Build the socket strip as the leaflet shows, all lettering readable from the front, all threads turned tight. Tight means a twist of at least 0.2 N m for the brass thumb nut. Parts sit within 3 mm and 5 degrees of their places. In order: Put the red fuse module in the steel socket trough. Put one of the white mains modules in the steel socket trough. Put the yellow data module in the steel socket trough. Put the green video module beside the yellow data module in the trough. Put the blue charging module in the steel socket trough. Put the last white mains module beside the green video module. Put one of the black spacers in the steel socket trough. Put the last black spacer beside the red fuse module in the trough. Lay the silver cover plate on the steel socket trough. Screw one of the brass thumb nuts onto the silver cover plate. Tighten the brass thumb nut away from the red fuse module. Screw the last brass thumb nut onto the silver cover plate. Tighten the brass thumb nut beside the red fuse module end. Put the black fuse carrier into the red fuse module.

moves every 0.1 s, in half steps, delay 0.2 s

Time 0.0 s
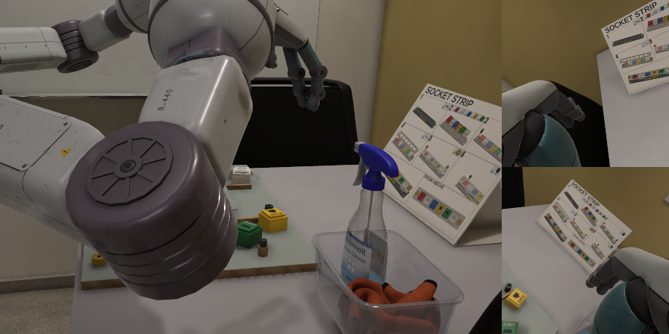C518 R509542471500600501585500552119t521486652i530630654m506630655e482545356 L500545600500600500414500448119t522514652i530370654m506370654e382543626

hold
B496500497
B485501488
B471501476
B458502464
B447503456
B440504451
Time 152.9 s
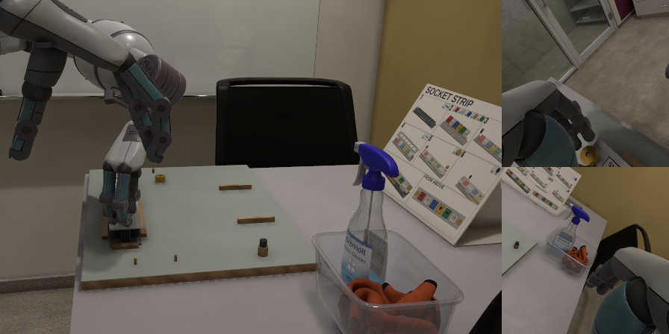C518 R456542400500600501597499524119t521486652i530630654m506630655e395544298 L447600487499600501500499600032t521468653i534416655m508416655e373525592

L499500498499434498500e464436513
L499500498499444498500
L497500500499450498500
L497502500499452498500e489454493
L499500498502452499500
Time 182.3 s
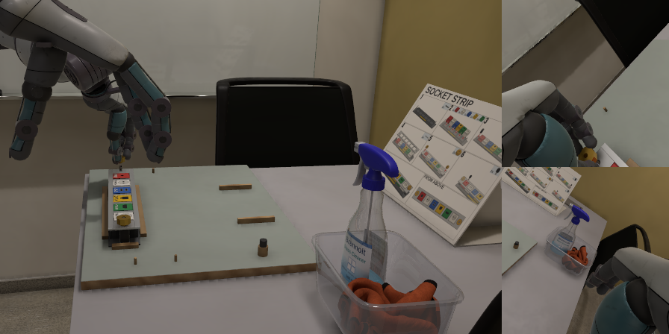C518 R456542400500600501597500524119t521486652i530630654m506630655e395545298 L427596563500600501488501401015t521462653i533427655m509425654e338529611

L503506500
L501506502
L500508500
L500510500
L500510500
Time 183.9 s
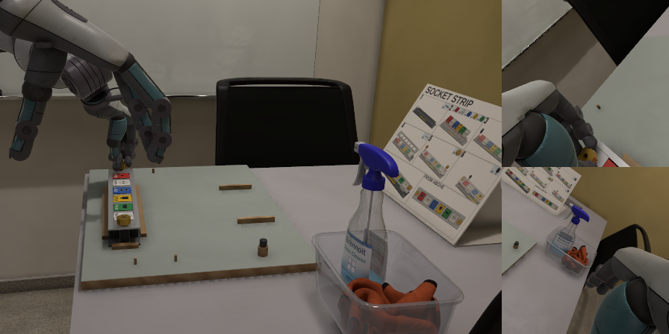C518 R456542399500600501597500524119t521486652i530630654m506630655e395545298 L428601563500600501474501403015t521462653i534428655m509426654e334530613

L500502503499590498500e388514523
L498502504499596498500
L498502504499596498500
L498502504497590497500
L499502506497580497500
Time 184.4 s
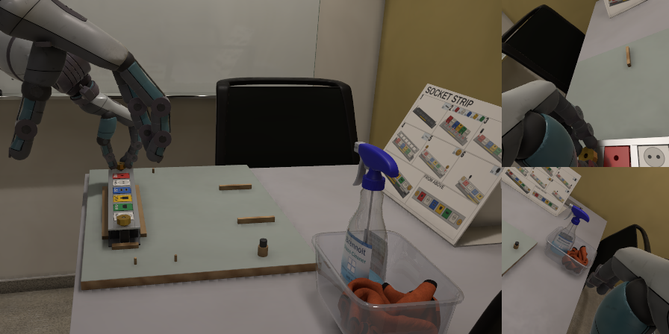C518 R456542399500600501597499524119t521486652i530630654m506630655e395544298 L427601563500600501415500448014t522462653i534428655m509427654e308534617

L499502506497574497500
L499502506499570498500e468500502
L501500504499568498500
L502500506497566500500
L502502506497564500500
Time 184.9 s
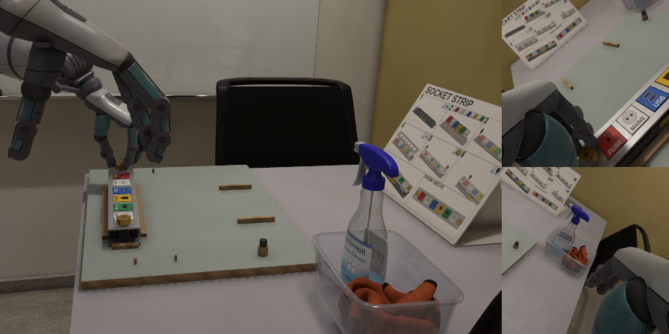C518 R456542399500600501597499524119t521486652i530630654m506630655e395545298 L427601563501600501400501510014t522461653i534427655m509426654e298536618

L502502506499566498500
L502500506500568500500e534490501
L502500506500568500500t499485496i498509496
L504500505500572500500
L504502505498580501500
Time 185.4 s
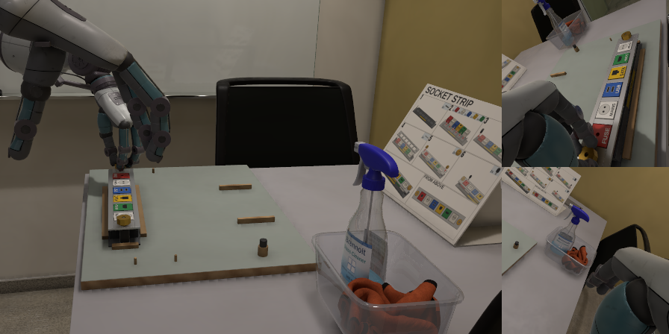C518 R456542399500600501597499524119t521486652i530630654m506630655e395545298 L427601563501600500424501565014t523460652i534427655m509426654e301535618

L504500505498590501500
L505500503500600500500e606496484
L505502503501610502500
L505500503501610502500e620488470
L504502502501604502500
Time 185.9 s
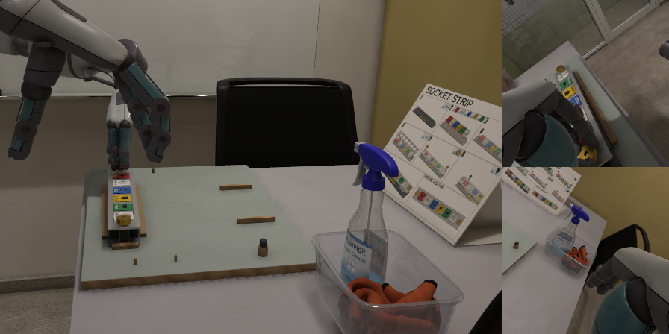C518 R456542400500600500597500524119t521486652i530630654m506630655e395545298 L427601564501600498491502600014t522460653i535426655m509425654e321535616

L504500502503590500500t498487496i498511496m500509496
L504500502503576500500e571496474
L504502502501558502500
L504502502501542502500
L504500502503526500500
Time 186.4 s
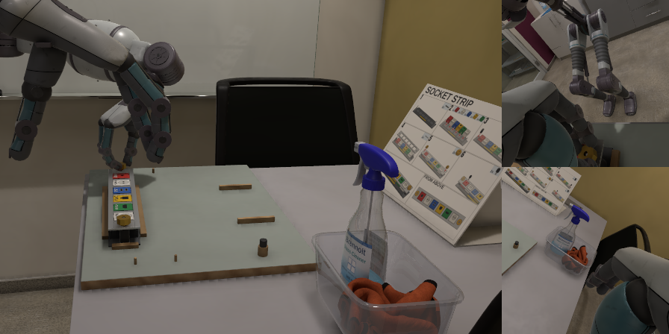C518 R456542400500600500597500524119t521486652i530630654m506630655e395545298 L427601564500600498571501571014t521459652i535426654m509424654e344534609

Le513494494
hold
hold
Lt501489497i497509497m499509496
L503498503t501495499i499504499m500504499
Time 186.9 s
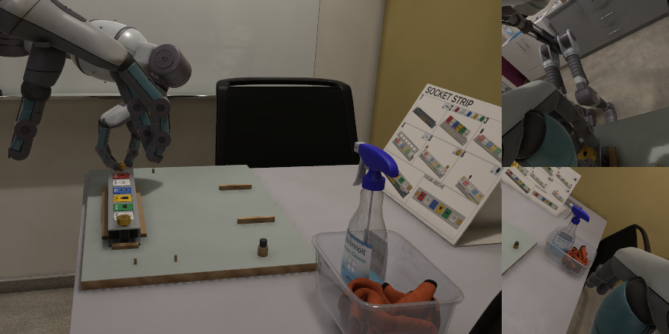C518 R456542399500600501597499524119t521486652i530630654m506630655e396545298 L428601564499600499584501555014t520459652i535426654m509424654e349533607

L503494503t500501500i501500500m501500500
L504494502500496500500i501500500m500499500
L503492500500478500500t500501500i500499500
L501492502500452500500t500501500m500500499e467496514
L500494503500420500500t500502500i499499499m500499499e438500525
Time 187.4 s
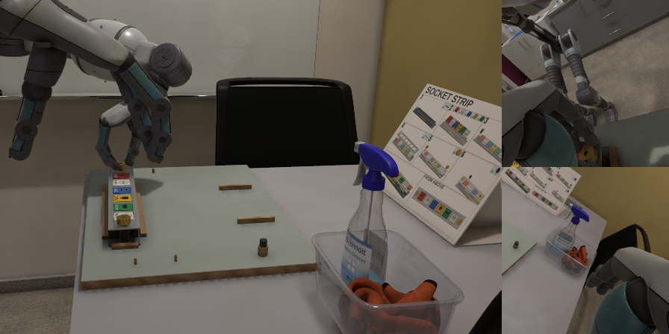C518 R456543399500600501597500524119t521486652i530630654m506630655e396545298 L428600564499600499580501560017t520460652i536424655m509421655e348533608

L498498501500396500500t500506500i499494499m500495499
L498500501499386498500t501507500i499491499m500493499e390508535
L498498501499384498500i499491500m500495500
L497498500497390500500t501503501i499497501e379502525
L497500500497396497500m500500501
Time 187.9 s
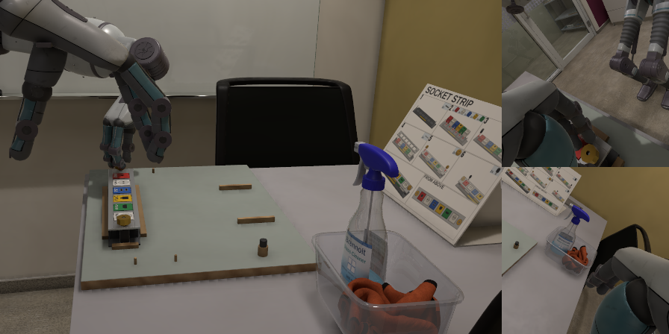C518 R456542400500600501597500524119t521486652i530630654m506630655e395545298 L428600564499600501502499600031t521467653i534416654m509415654e326534615

L499498498497406497500
L499500498497418497500m500501500
L499500498497426497500
L499500498500430497500
L499498498500432497500e460498501
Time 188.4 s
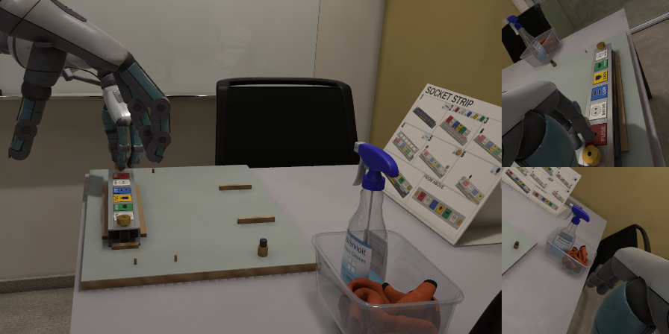C518 R456542400500600501597500524119t521486652i530630654m506630655e395545298 L427600564500600499428500569033t521468653i534416655m509415654e303535618

L500498497500434497500
L500500497500434497500
L499502498500432500500
L499500498500432500500
L500498497502432499500
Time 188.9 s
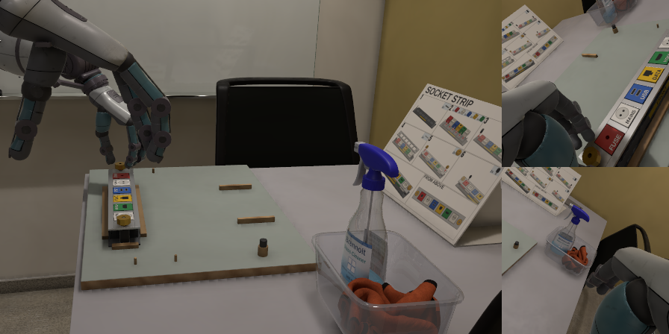C518 R456542400500600501597500524119t521486652i530630654m506630655e395545298 L427600564501600499402501521033t521468653i534416655m509416654e297535618

L500500497503428500500
L502500499503420500500
L502500499503414500500
L502500499503406500500e601488491
L503500497501400502500
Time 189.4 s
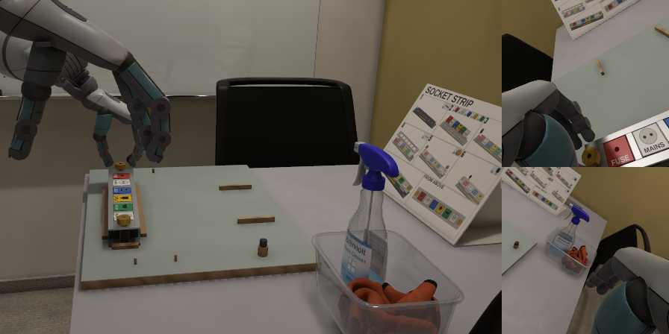C518 R456542400500600500597500524119t521486652i530630654m506630655e395545298 L427600564501600499415501448032t521468653i534416655m509416654e309535617

L503500497504410502500e616476478
L503502497505428503500
L502498499504456502500
L500498500501482502500
L498498501501496502500
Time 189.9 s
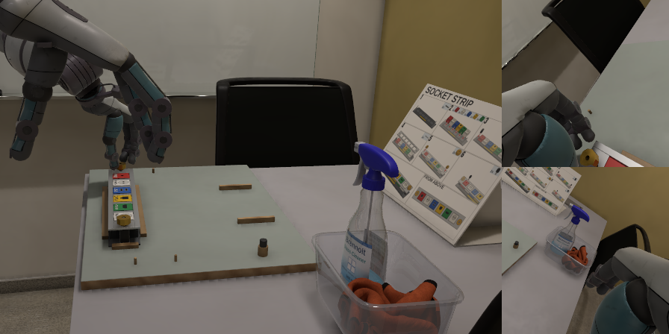C518 R456543399500600501597500524119t521486652i530630654m506630655e395544298 L428600563501600501469501405032t521468653i534416655m509416654e332531613

hold
Lt500498500i500502500
L500502497t500495500i500506500m500504500
L499504498t500494500i500507500m500505500
L499506498t500495499i500507499
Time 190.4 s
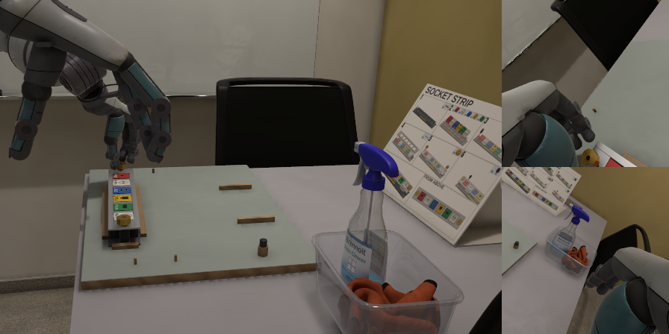C518 R456542400500600501597500524119t521486652i530630654m506630655e395544298 L428599563501600501471501404031t521467653i534417655m509416654e333531613

L499506498t500495499i500507499m500505500
L499506498t500500499i500506500m500505500e502494499
Re503506500 Lt500501500i500502500m500505500
L500502500500508500500i500499500m500502500e494500502
Re504504502 L499502498500520500500t501493499i499503499m499502499e478498505
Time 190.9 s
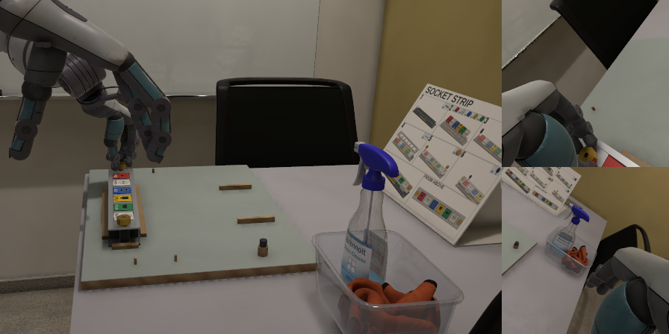C518 R456542400500600501597499524119t521486652i530630654m506630655e395544298 L427600563501600501471501404018t521463653i534426655m509423655e334531613

L499496498500536500500t502484496i498509497m499506497
L498498501499550498500t502483496i498510497m499507497
L498500501499566498500t501484495
L498498501499580498500t501483494i498510496m500508496e404506515
L498498501499586498500t501480494i498511496m500509496
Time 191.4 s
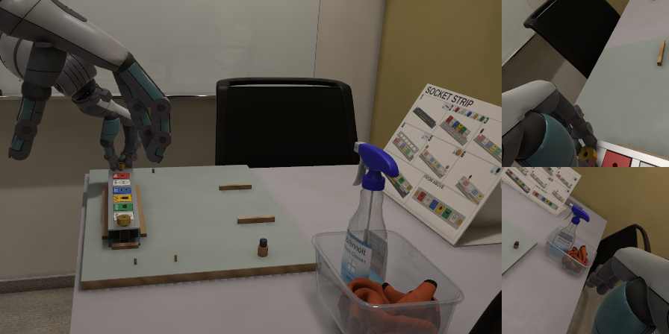C518 R456542399500600501597500524119t521486652i530630654m506630655e395545298 L427601563500600501437501422015t522461653i534426655m508425654e321533616

L498498501499588498500t501479493i498512496m500510496
L500498503497586497500
L500496503497578497500
L500498503497572500500
L500498503497570500500e477496500
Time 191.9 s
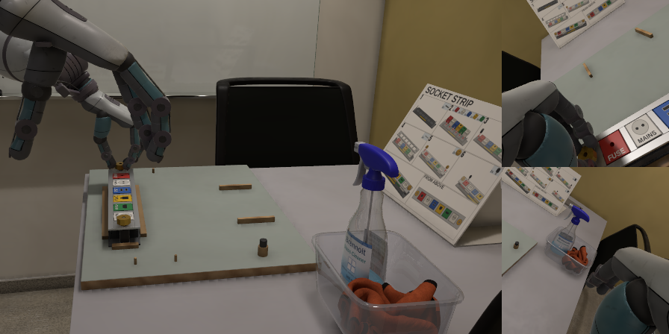C518 R456542400500600501597500524119t521486652i530630654m506630655e395545298 L427601563501600501401501488014t521460653i534427655m509425654e300536618

L500496503496566498500
L501496502497564497500
L501498502499564498500
L503496503498566501500
L503496503498568501500
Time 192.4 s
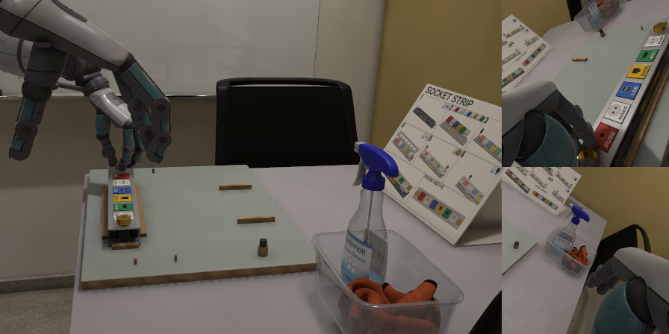C518 R456542400500600501597500524119t521486652i530630654m506630655e395545298 L427601563501600500409501542014t521460652i534427655m509425654e297535618

L503496503498568501500
L504496502498576501500e564490497
L504496502500586500500
L504496502500594500500
L503496500498602501500e604496483
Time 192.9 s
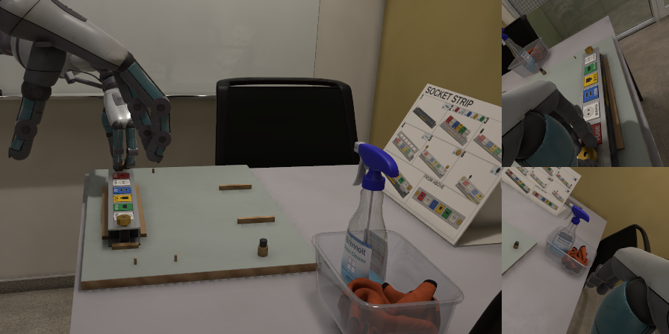C518 R456542400500600500597500524119t521486652i530630654m506630655e395545298 L427601564501600499462501592014t521460652i534426655m509425654e312534617

L503496500500602503500
L504496499501596502500e607494473
L504496499501584502500
L504496499501572502500e571494476
L503496500501558502500
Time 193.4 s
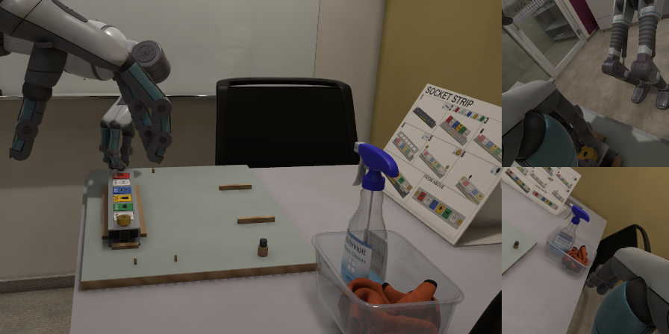C518 R456543400500600500597500524119t521486652i530630654m506630655e395545298 L427601564501600498540501592014t521460652i534426655m509425654e333534613

L502496499503542503500
L502496499503526503500
L502496499501512502500
L502496499
hold
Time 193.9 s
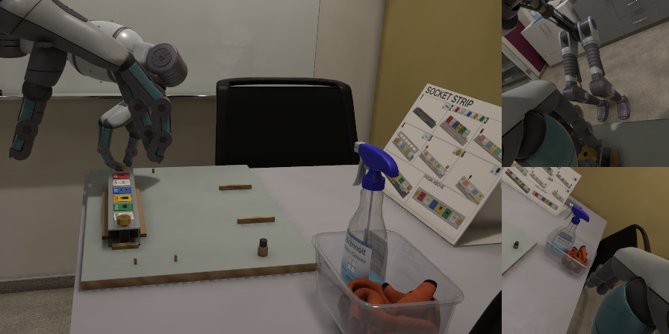C518 R456542400500600501597500524119t521486652i530630654m506630655e395545298 L427601564499600499573502569014t521460652i534427655m509425654e345534609

hold
L502494499t500490497i499506498m500505498
L502492499t499500500i500501500m500501500
L502490499t500501500i500499500m500499500
L502490499502496499500e496490501
L500492500500478500500t500501499i499500499m500499499e482492507
L498496501500454500500t500502500i500499500e463498514
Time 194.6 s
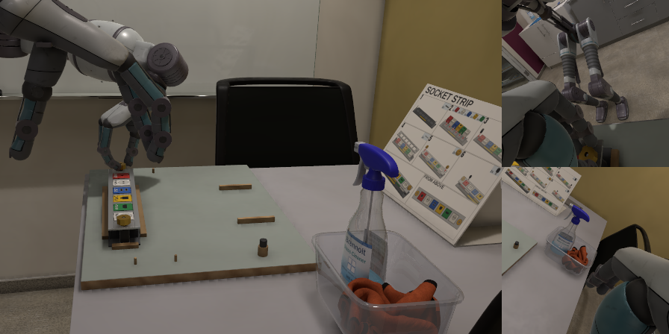C518 R456542400500600501597500524119t521486652i530630654m506630655e395545298 L428600563499600499573501568017t521461653i535425655m509424655e346533609

L498498501500424500500t500505500i500495500m500495500
L498498501500402500500t500507501i500489500m500493500e404508531
L497500503499390498500
L496498501499390498500i499495500e380502527
L496498501497396500500i499500500
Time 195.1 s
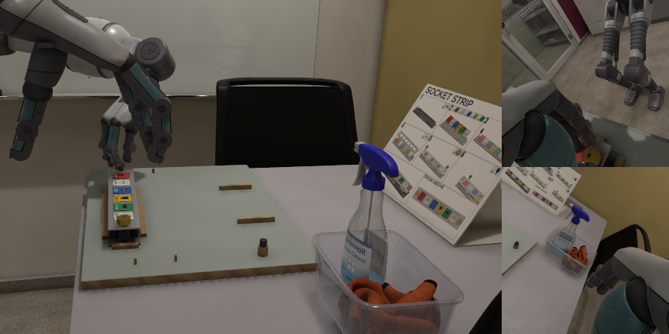C518 R456542400500600501597500524119t521486652i530630654m506630655e395545298 L428599564499600500520500598028t521466653i534418655m509418654e327534614

L497498500497404497500i500501500
L499500498497414497500i500501500
L499500498497424497500e430500505
L499500498499428498500
L497500497500430497500
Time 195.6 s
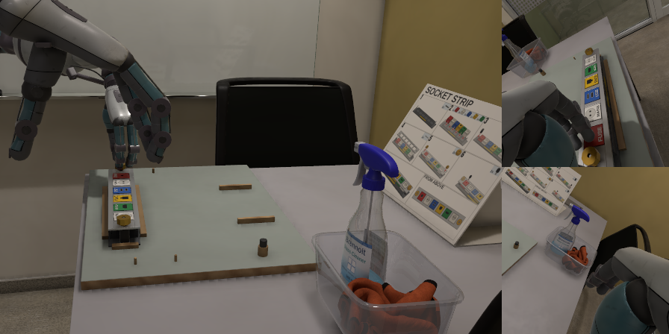C518 R456542400500600501597500524119t521486652i530630654m506630655e395545298 L427599564500600499437500577033t521469653i534415655m509416654e304535618

L497500497502434499500
L499500498500436500500
L500500500500434500500
L499502498502432499500
L499500498502430499500
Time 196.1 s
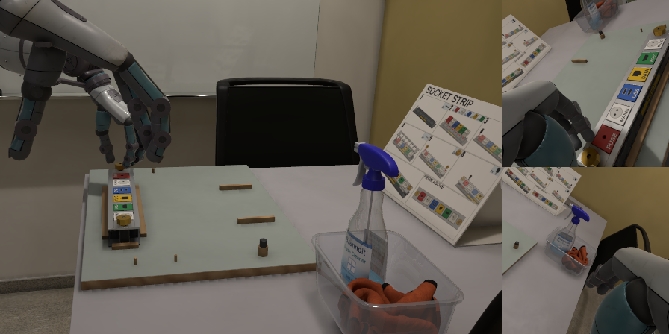C518 R456542400500600501597500524119t521486652i530630654m506630655e395545298 L427599563500600499405500532033t521469653i533416655m509416654e298535618

L500500497502428499500
L502500499503422500500e554486500
L502500499503416500500
L502500499503410500500
L502502499503400503500e618482484
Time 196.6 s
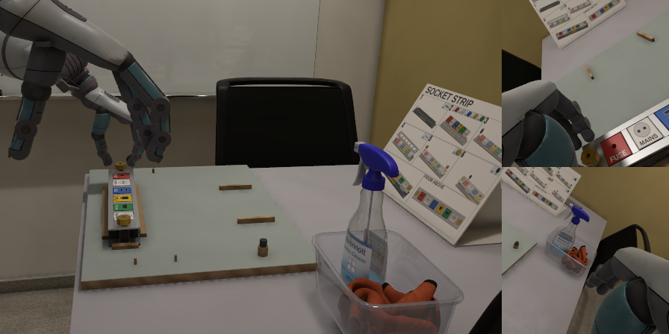C518 R456542400500600500597500524119t521486652i530630654m506630655e395545298 L427599563501600499409500459033t521469653i533416655m509416654e307534618

Re500502500 L502500499503402503500
L503500497504420502500e603486478
L500504497505448503500
L502496499504476502500
hold
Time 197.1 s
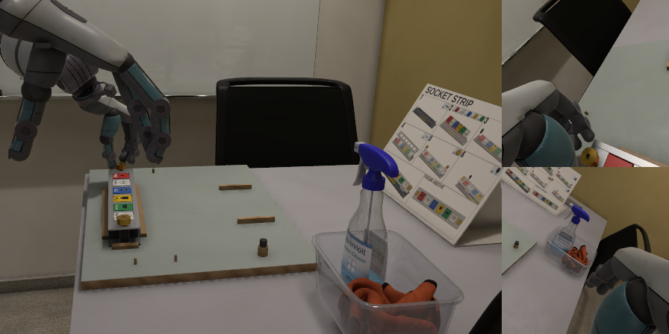C518 R456543399500600500597500524119t521486652i530630654m506630655e395545298 L427600563502600499461500408033t521469653i533416655m509416654e329532614

hold
hold
L500504500500500503500t501497500i500503500m500502500
L500506500t501495500i500505500m500504500
L498506501i500505500m500504500
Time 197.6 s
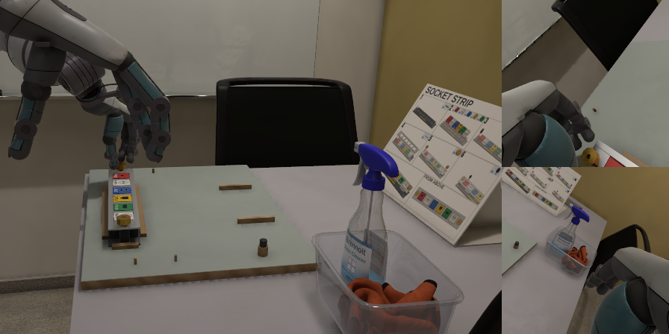C518 R456542400500600501597500524119t521486652i530630654m506630655e395545298 L427599563501600501471501404032t521469653i533416655m509416654e333531613

L498506501t500496500i500505500m500504500
Lt500497500i500505500m500504500
L500502500500502500500t500502500i500505500m500504500
L500500500500512500500t500502500i500506500m500504500
L500502500500526500500i500501500m500504500
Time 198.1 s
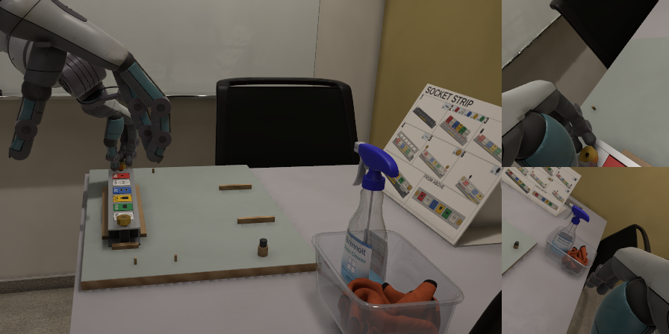C518 R456542400500600501597500524119t521486652i530630654m506630655e395545298 L427601563500600501471501404020t522463653i534423655m509422654e333531613

L498500501499542498500t500495499i500503499m500501499
L497500500499558498500t501485497i499507497m500504498e430504515
L497500500499574498500t502477494i498512496m500508496
L497500500499586498500t502477493i497513495m499509496
L498498501499590498500t501478493i497514495m499510496
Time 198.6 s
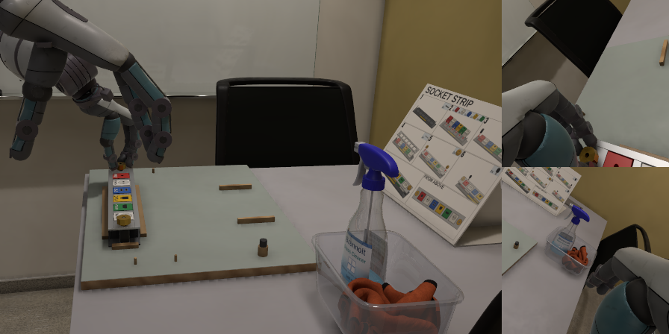C518 R456542400500600501597500524119t521486652i530630654m506630655e395545298 L427601563500600501444501417017t522463653i534425655m509426654e324532615

L500498503497588497500e408510507
L500500503497584497500i498515495
L498500501497576497500
L498500501497570497500
L500500503497568500500
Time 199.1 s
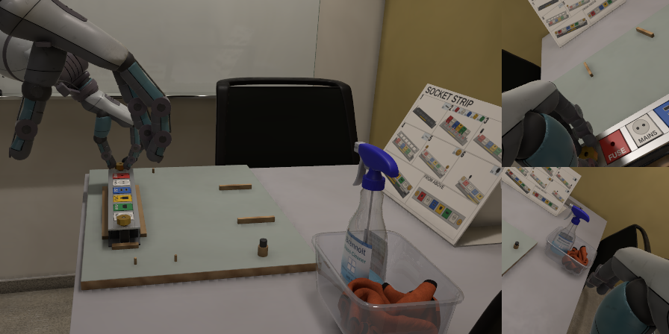C518 R456542400500600501597500524119t521486652i530630654m506630655e395545298 L427601563500600501401500488013t522460653i534426655m508427653e299536618

L501498502497566500500
L501498502497566500500e508494501
L501498502499566498500
L501498502499566498500
L501498502497568500500
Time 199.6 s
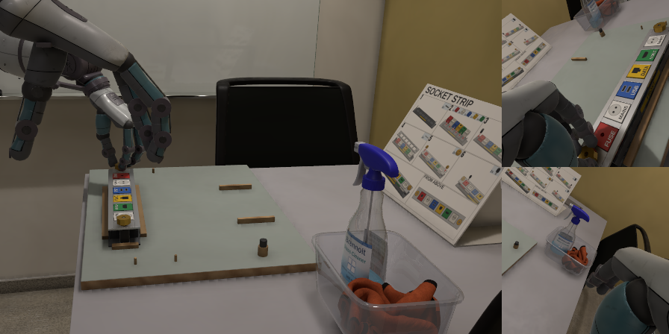C518 R456542400500600501597500524119t521486652i530630654m506630655e395545298 L427601563501600500412501548013t522460653i535426655m508427654e299535618

L501498502498572501500e553496499
L501498502500580500500
L503498500500592500500e588492491
L503500500500600503500
L503498500501606502500e616494478
